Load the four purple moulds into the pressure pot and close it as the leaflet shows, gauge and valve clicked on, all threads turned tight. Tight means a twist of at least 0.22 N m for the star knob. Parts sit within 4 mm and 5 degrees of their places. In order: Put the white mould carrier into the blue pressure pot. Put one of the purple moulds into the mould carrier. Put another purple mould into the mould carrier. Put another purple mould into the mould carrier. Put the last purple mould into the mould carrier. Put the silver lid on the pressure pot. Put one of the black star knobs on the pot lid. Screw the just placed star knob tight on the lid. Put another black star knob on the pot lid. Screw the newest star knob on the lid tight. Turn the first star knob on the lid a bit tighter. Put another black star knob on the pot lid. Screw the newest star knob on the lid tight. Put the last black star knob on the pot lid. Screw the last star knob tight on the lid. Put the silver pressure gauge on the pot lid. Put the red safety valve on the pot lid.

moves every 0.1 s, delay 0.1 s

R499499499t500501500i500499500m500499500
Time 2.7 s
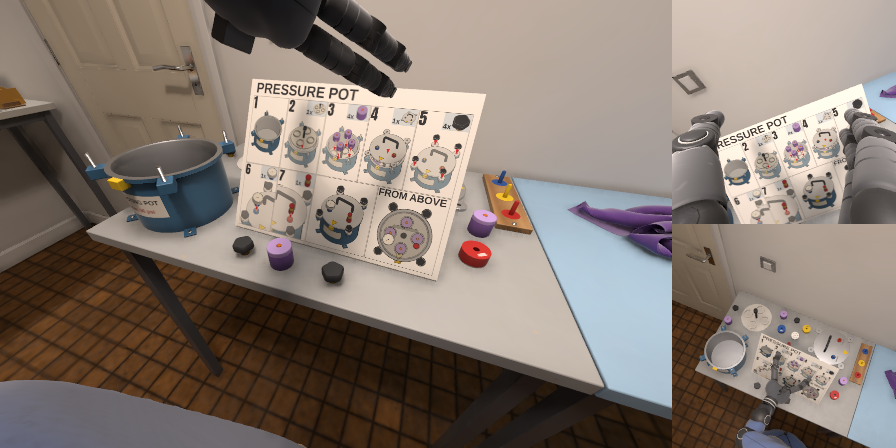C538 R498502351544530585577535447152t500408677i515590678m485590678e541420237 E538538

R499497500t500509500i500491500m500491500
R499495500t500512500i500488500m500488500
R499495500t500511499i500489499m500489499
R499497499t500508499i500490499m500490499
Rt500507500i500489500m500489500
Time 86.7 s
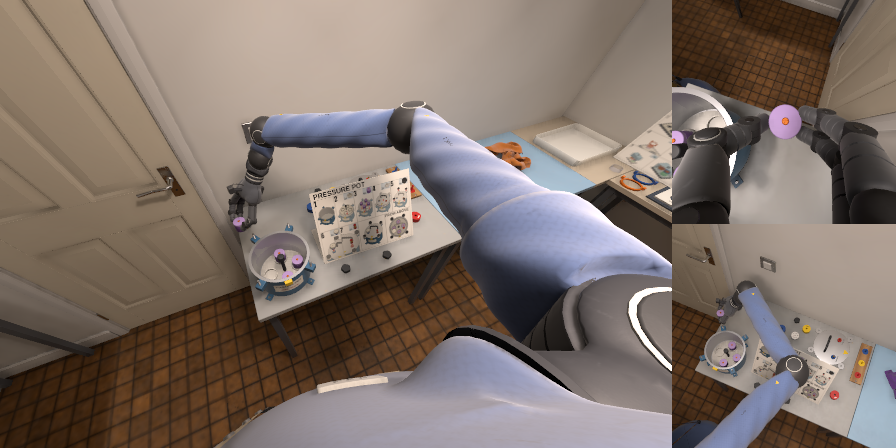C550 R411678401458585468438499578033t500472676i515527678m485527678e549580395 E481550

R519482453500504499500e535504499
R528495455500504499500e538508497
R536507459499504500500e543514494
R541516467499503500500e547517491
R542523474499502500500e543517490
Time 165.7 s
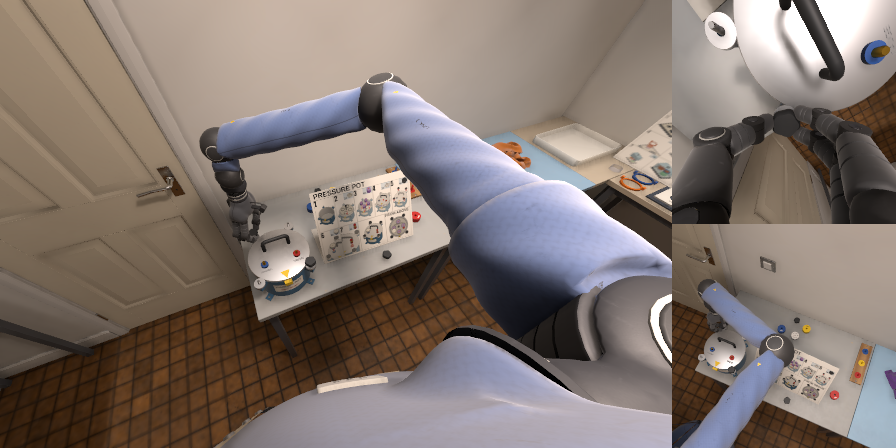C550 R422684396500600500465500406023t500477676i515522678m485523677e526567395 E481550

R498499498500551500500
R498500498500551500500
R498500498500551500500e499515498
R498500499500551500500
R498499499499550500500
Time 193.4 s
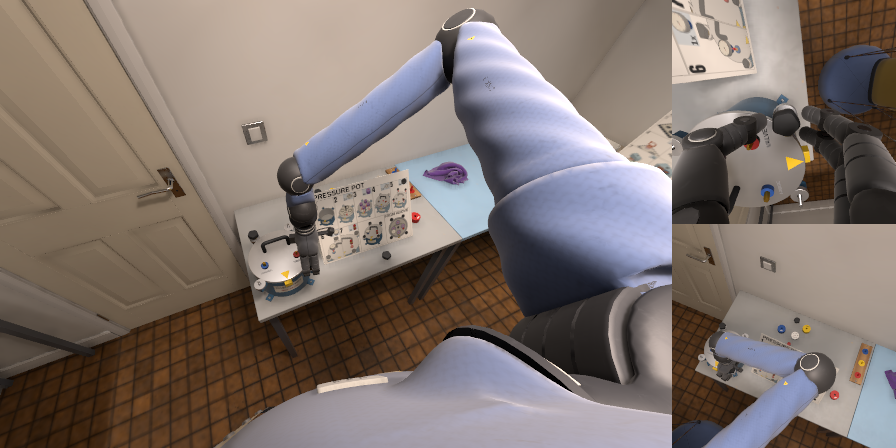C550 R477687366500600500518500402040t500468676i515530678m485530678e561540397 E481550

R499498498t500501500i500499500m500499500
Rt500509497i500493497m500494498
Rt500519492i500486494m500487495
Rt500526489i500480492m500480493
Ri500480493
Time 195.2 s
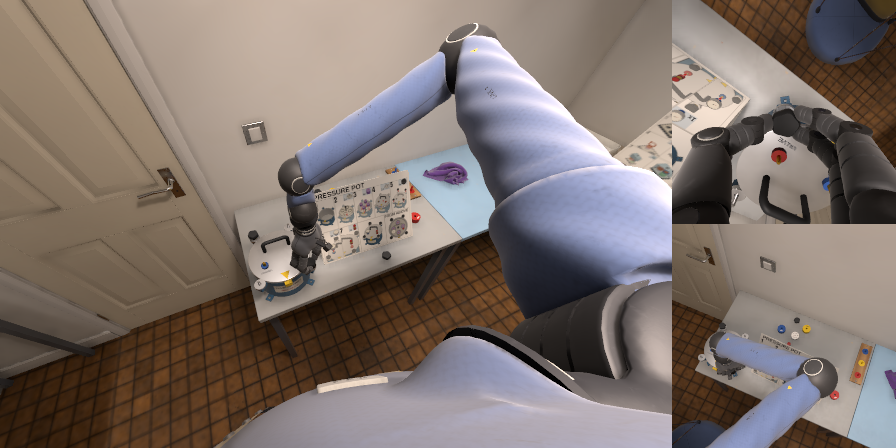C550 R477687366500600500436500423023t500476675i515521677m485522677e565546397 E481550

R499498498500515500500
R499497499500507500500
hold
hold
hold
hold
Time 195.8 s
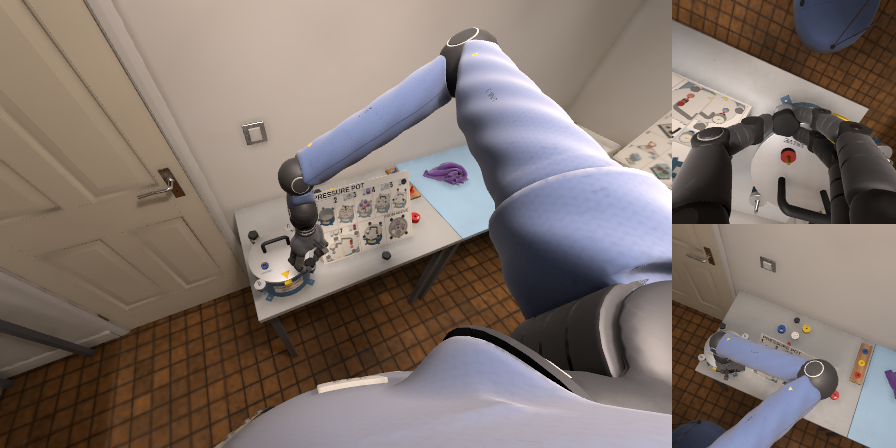C550 R477687366500600500427500432023t500476675i515521677m485522677e566547397 E481550

Rt500514495i500489497m500489497
Rt500499500i500499500m500499500
Rt500499500i500501500m500501500
Rt500498500i500503500m500502500
Rt500497500i500504500m500503500
Rt500494500i500508500m500507500
Rt500493500i500509500m500507500
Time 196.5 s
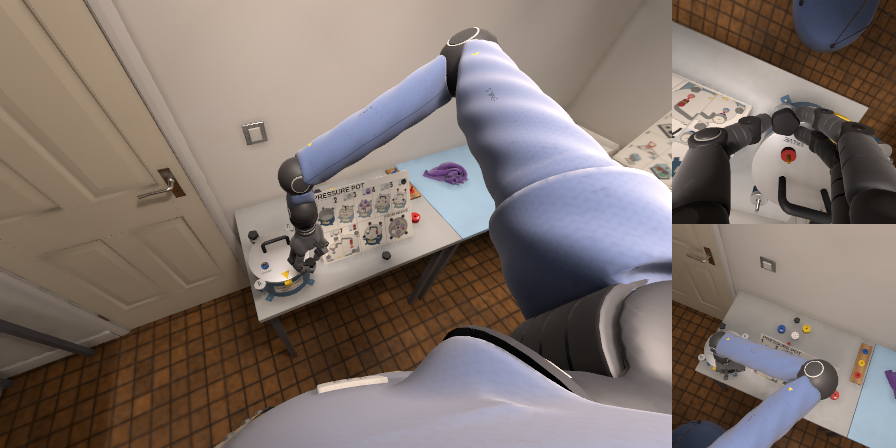C550 R477687366500600500426500433033t500471676i515526678m485527678e566547398 E481550

R500499498t500496500
Ri500503500
hold
Rm500501500
Rt500499500
hold
R499498499
R500494499
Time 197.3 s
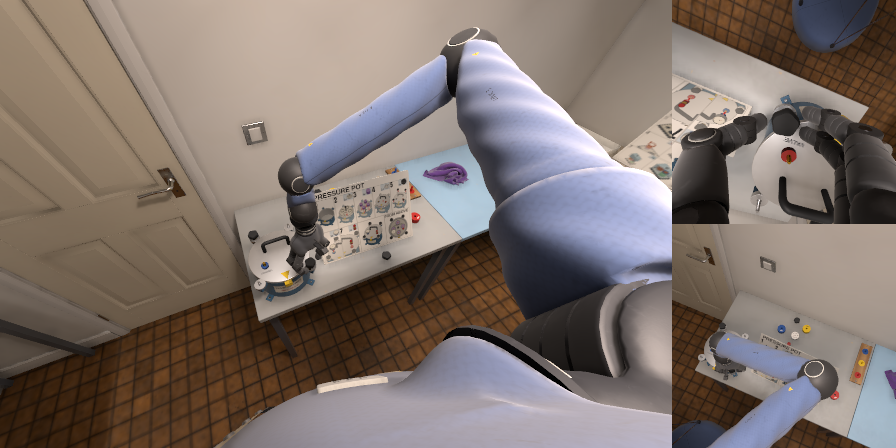C550 R477687366500600500426500433044t500466676i515533678m485532678e566547398 E481550

R502487499
R509480502501498500500e517485498
R521476506503495501500e532479495
R533479509506487503500e546481491
R542488511511476503500
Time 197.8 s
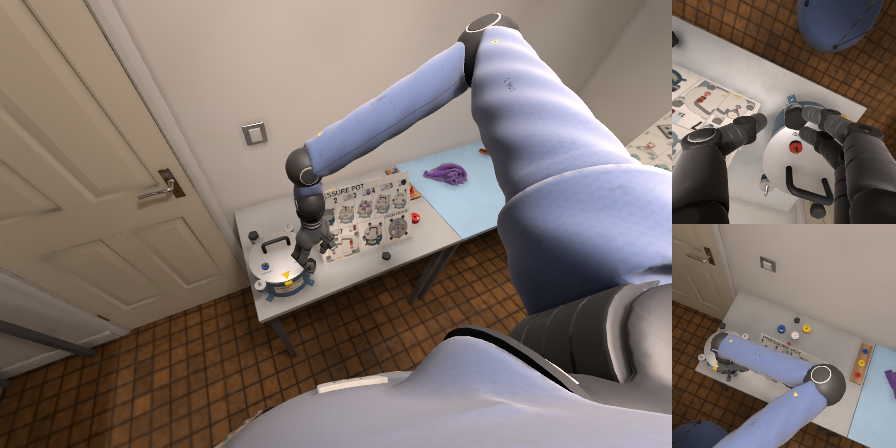C550 R486678369498600504433502426044t500466676i515533678m485532678e578539395 E481550

R543495513515468502500
R540501512516464499500
R537504511515463496500e547503485
R535507511513464493500e540505486
R534509511511464491500e540507485
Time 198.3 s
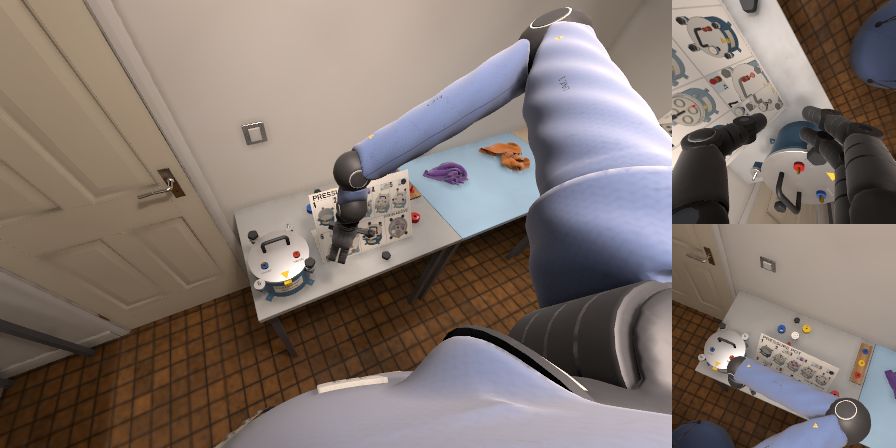C550 R506678376490596525490524403044t500466676i515533678m485532678e602539388 E481550

R534511512508464489500e539506484
R534513512506465487500
R533513512504465487500
R532514512501465487500
R531514512499465487500e528503485
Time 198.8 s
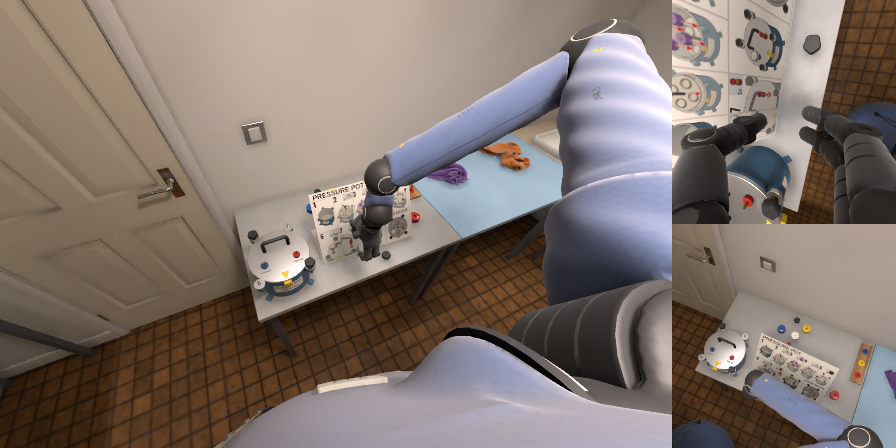C550 R523685383493596528550528418044t500466676i515533678m485532678e615541382 E481550

R530513513495466488500e522497487
R529514512492466489500e518496489
R530516512489467491500e516500490
R530517514488468493500e517507490
R532521514489473496500e524524486
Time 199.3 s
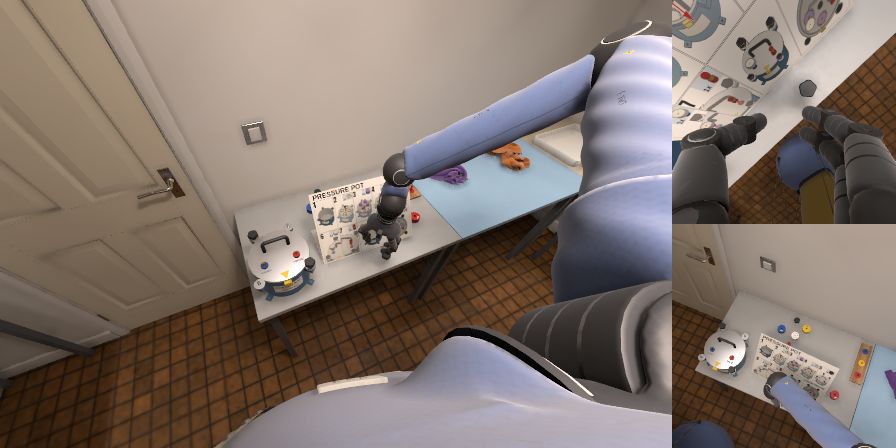C550 R541695390499600510594504466044t500466676i515533678m485532678e627541375 E481550

R531524513491480498500e528538484
R524523508494489499500e523537485
R512517504e513529490
R503508501e506516495
Re502506498
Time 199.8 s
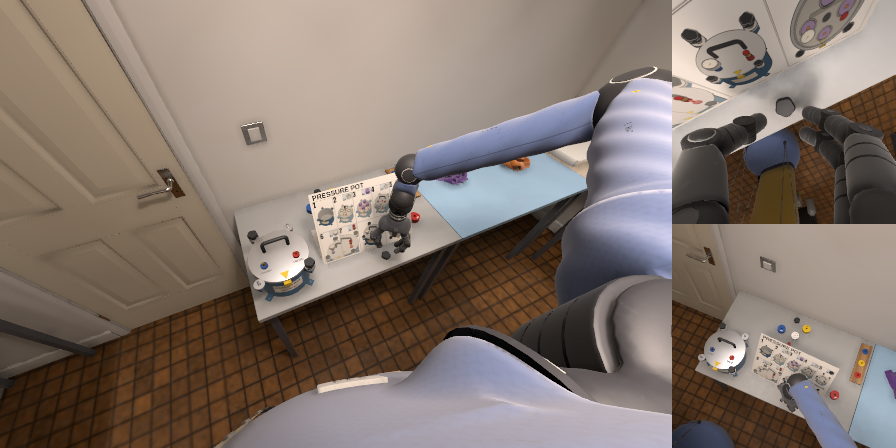C550 R550706394500600499599500485044t500466676i515533678m485532678e635555370 E481550

R499499498
hold
R500499499
R499506500e500511499
R499515500e502522497
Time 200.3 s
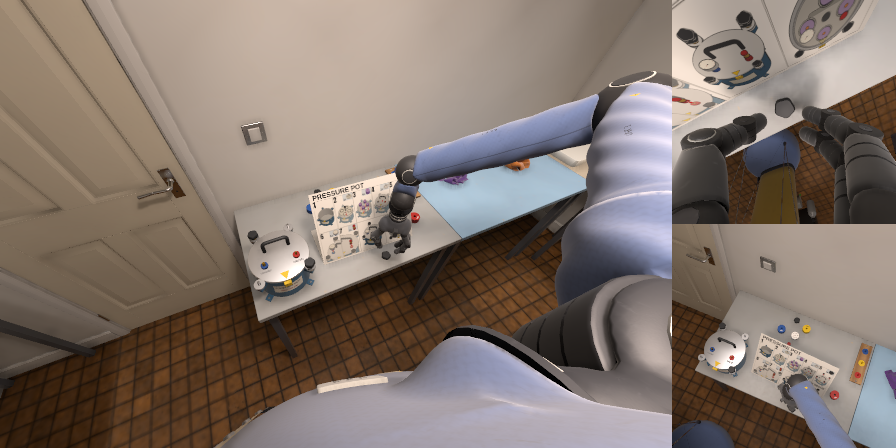C550 R551707394500600500599500485044t500466676i515533678m485532678e636558369 E481550

R499524499500501500500e499524499
R500529499
R499526499501501500500
R499518499
R500508499
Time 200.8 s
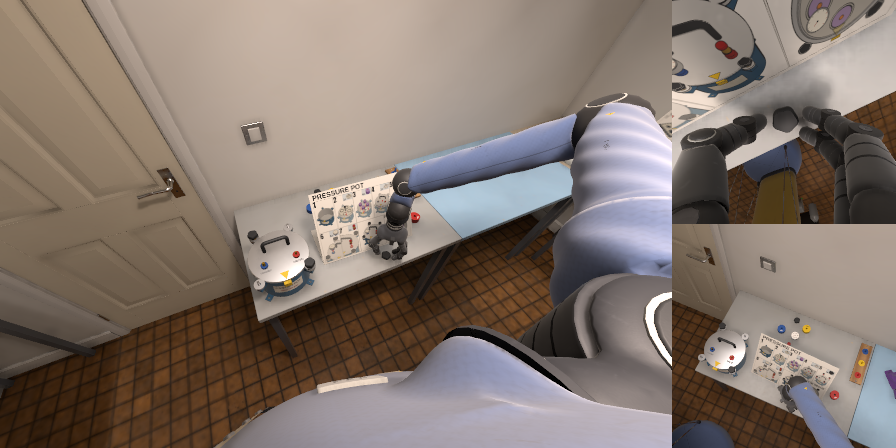C550 R550719394500600500599500483044t500466676i515533678m485532678e634566370 E481550

R500502498
hold
hold
Rt500502500i500497500m500498500
Rt500510500i500489500m500489500
Rt500511500i500489500
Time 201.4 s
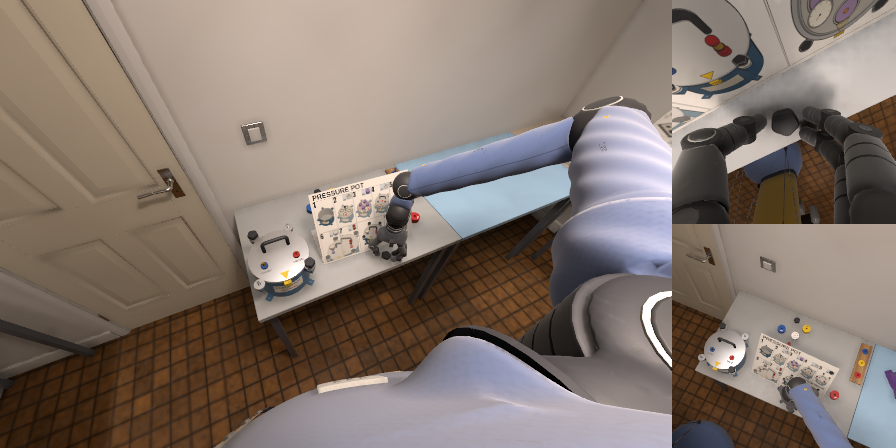C550 R551721394500600500599500483042t500467676i515531678m485531678e634568370 E481550

Rt500511500i500489500m500489500
R499498499t500504499i500496499m500497499
Rt500514494i500489496m500489496
Rt500525488i500481492m500481492
Rt500527487i500479491m500479491
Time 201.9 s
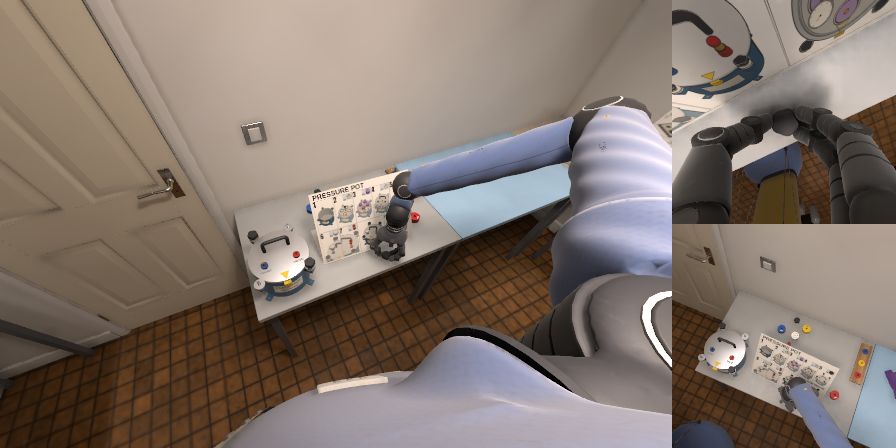C550 R551721394500600500599500483024t500476676i515523678m485523678e634568370 E481550

Rt500527488i500477491m500477491
hold
hold
R498491498
R495482497
R486473493501499500500
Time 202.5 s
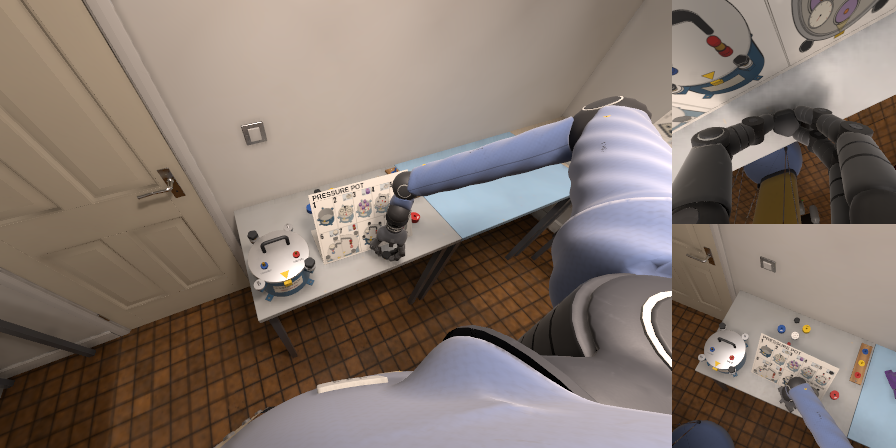C550 R550719394500600500599500483023t500477675i515522677m485522677e634566370 E481550

R477467488504497500500
R467464484510492500500e493488506
R462466480515487500500e489491508
R460469479519481500500e487494509
R461472479521477500500
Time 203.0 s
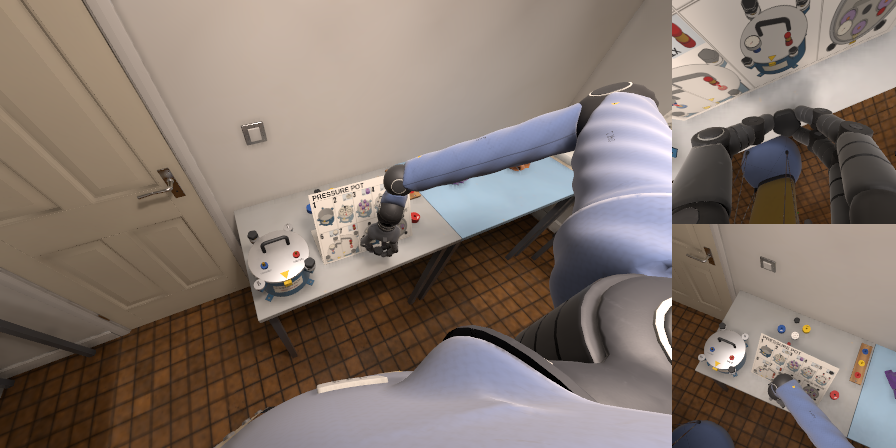C550 R537704389499599513600502495023t500477675i515522677m485522677e632561372 E481550

R461473480522475499500
R460476479522474498500
R457476479520473497500e476507514
R455475478517472495500
R454473478512472493500
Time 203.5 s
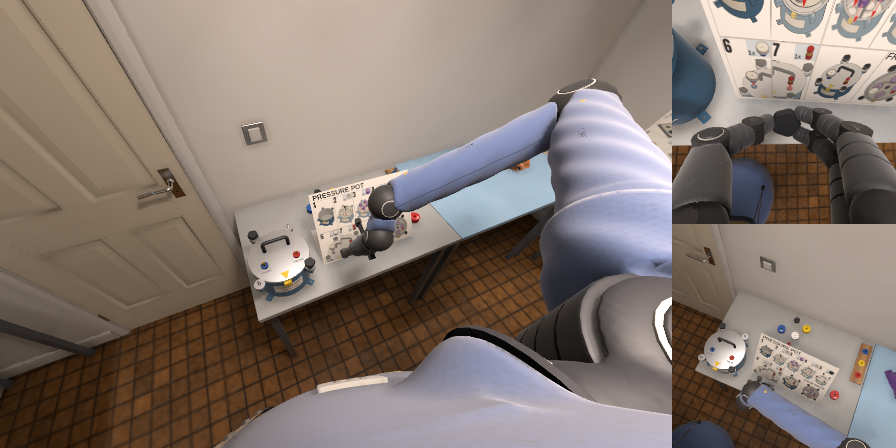C550 R514689379485587548590492544023t500477675i515522677m485522677e616563382 E481550

R454473478507472491500
R454474479505472491500e456482520
R453476478504472490500e451481519
R451480478502472489500e448481516
R449484478498472487500e447479514
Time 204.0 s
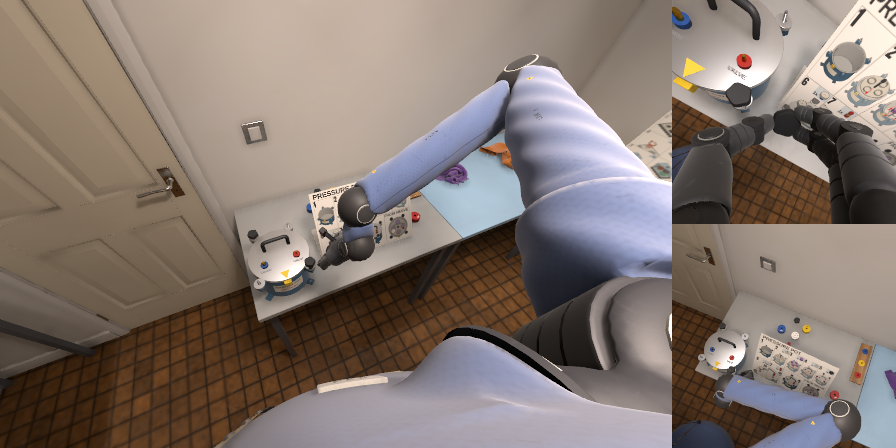C550 R490676368473584547553473580023t500477675i515522677m485522677e587554394 E481550

R449490479493472485500e449476511
R450492481489473483500
R451494483487474482500
R452495484486475482500
R450498482486477483500
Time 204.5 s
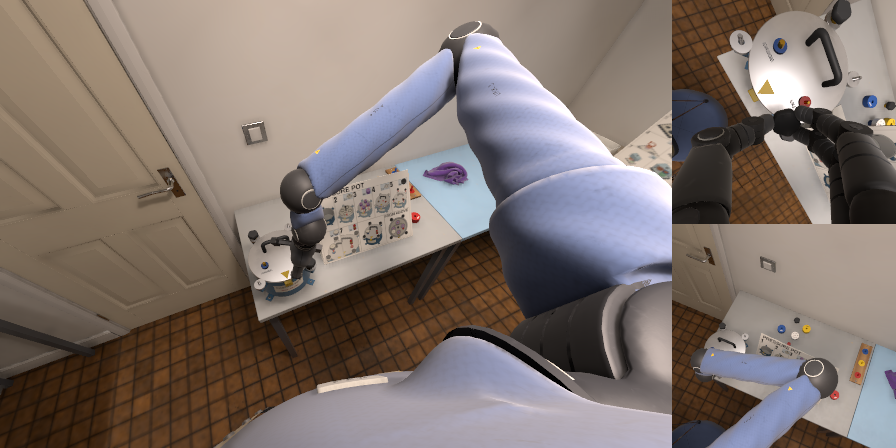C550 R465672358482596521500479598023t500477675i515522677m485522677e555542398 E481550

R448501481486481485500e433496497
R452506483490488489500e438502495
R460510486494493494500
R475512490497497497500
R488511494
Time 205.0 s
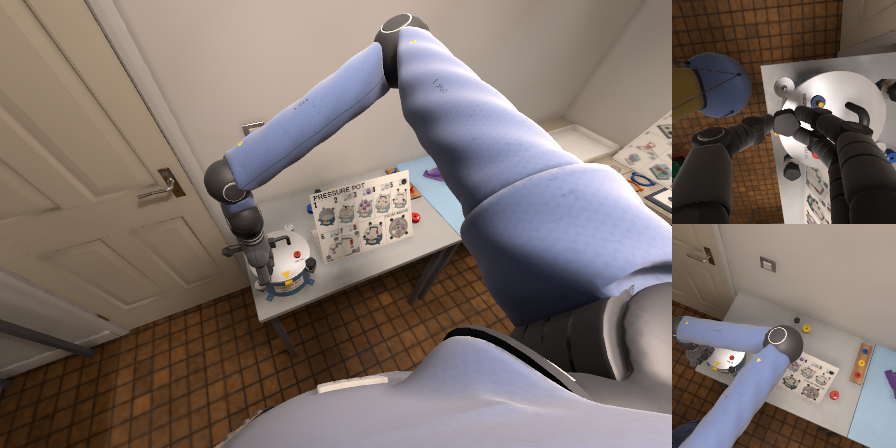C550 R442676349500600500473500596023t500477675i515522677m485522677e527544396 E481550

R496506497
hold
hold
hold
hold
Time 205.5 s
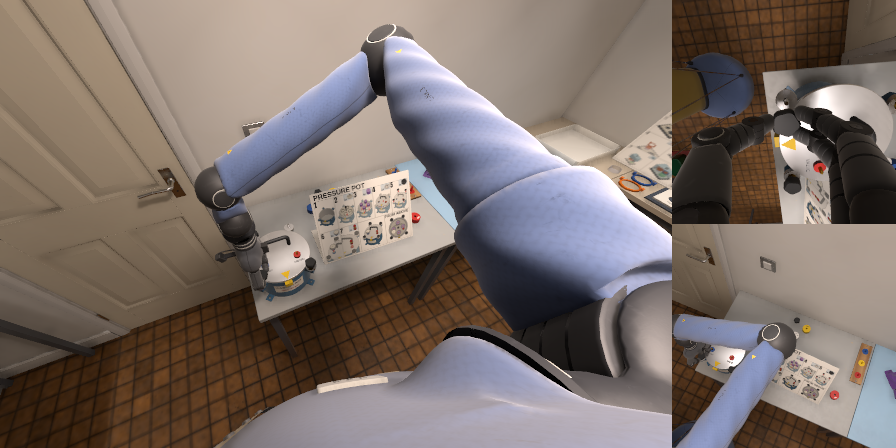C550 R440678349500600500473500596023t500477675i515522677m485522677e525545396 E481550

R494500498
R490501497
R489502496
R490504496
hold
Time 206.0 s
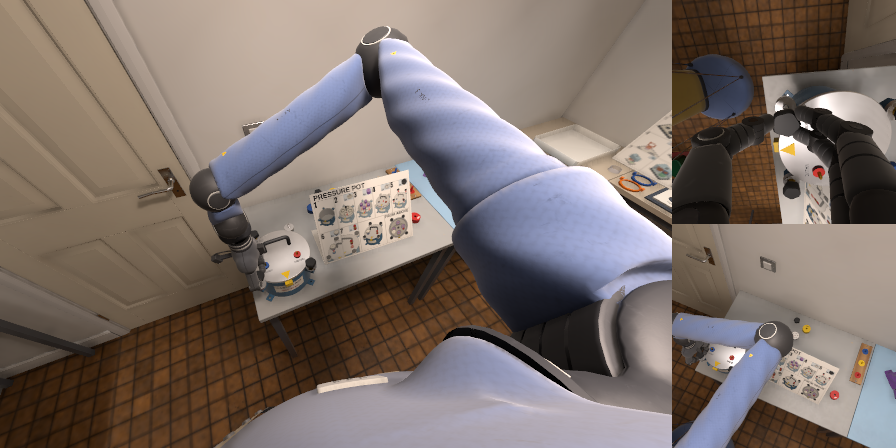C550 R437679348500600500473500596023t500477675i515522677m485522677e521547395 E481550

hold
R500499499
hold
hold
R499501498
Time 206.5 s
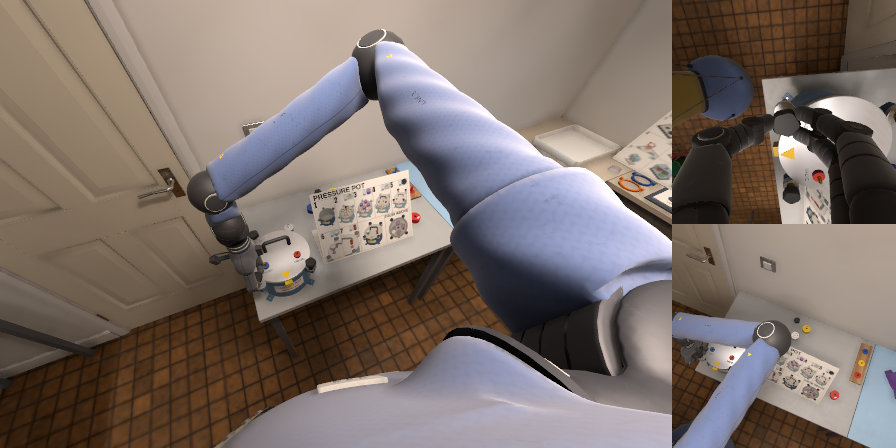C550 R436680348500600500473500596023t500477675i515522677m485522677e521547395 E481550

R499504498
R499505499
R499505499
R499504499
R499504499
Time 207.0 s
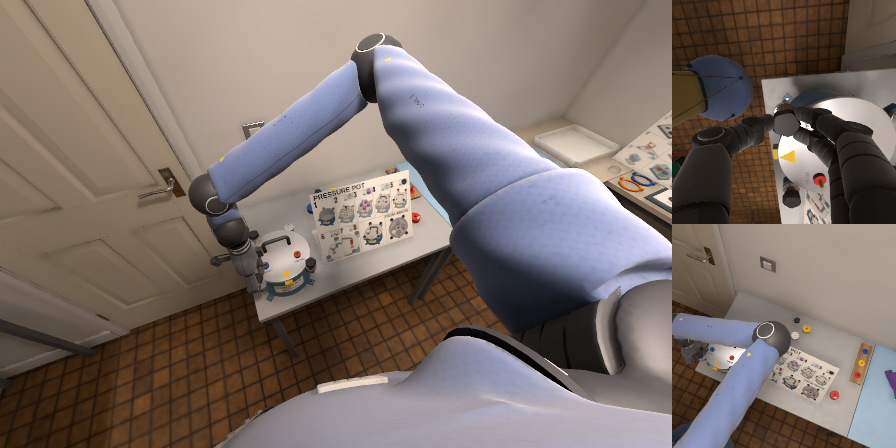C550 R436683348500600500473500596023t500477675i515522677m485522677e520549395 E481550

R499505499
R499505499
R499505499
R499504499
R499504499
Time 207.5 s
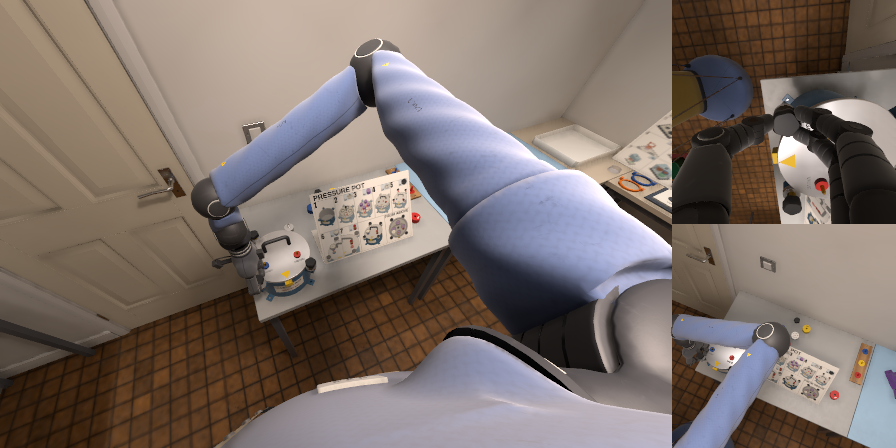C550 R436686348500600500473500596023t500477675i515522677m485522677e520551395 E481550

R499499499
hold
hold
hold
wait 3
R500499498500503500500t500526489m500479492
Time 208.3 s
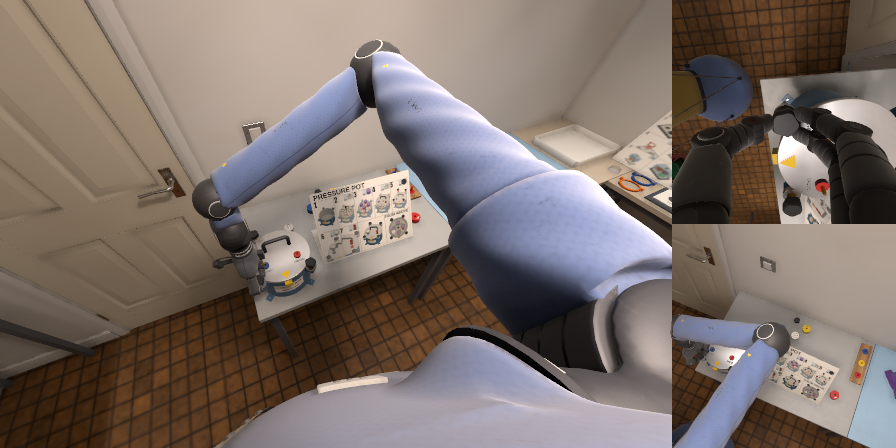C550 R436686348500600500473500596023t500477675i515521677m485522677e520551395 E481550

R500499498500521500500
R499500498500540500500t500524490i500479492
R499500499500549500500
R499499499500551500500i500480492m500480492
R499500499499551500500
